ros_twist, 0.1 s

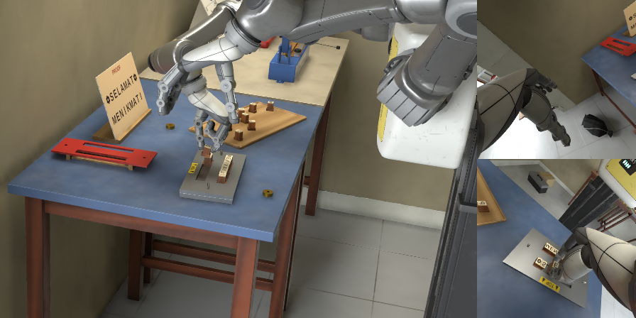R 527 -57 72, 14 1 -99, -99 -8 -14, 4, tips 16 36 134, 17 64 136, 7 49 67, -11 46 60. L 446 401 332, 0 0 -100, -100 0 0, 104, tips 9 10 133, 25 -112 135, 6 -113 135, -11 -113 131. Base. Camera 152 1683 815, 15 -90 -40, -97 -21 9

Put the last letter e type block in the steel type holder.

right_twist: {linear: {x: -0.003, y: -0.003, z: -0.051}, angular: {x: 0.00, y: 0.01, z: -0.09}}
right_gripper: {position: 0.000}
right_thumb: {thumb_x: 0.000, thumb_y: 0.000, thumb_z: 0.000}
right_index: {index_x: 0.000, index_y: 0.000, index_z: 0.000}
right_middle: {middle_x: 0.000, middle_y: 0.000, middle_z: 0.000}
right_ring: {ring_x: 0.000, ring_y: 0.000, ring_z: 0.000}
left_twist: {linear: {x: 0.000, y: 0.000, z: 0.000}, angular: {x: 0.00, y: 0.00, z: 0.00}}
left_gripper: {position: 0.104}
left_thumb: {thumb_x: 0.000, thumb_y: 0.000, thumb_z: 0.000}
left_index: {index_x: 0.000, index_y: 0.000, index_z: 0.000}
left_middle: {middle_x: 0.000, middle_y: 0.000, middle_z: 0.000}
left_ring: {ring_x: 0.000, ring_y: 0.000, ring_z: 0.000}
cmd_vel: {linear: {x: 0.000, y: 0.000}, angular: {z: 0.00}}
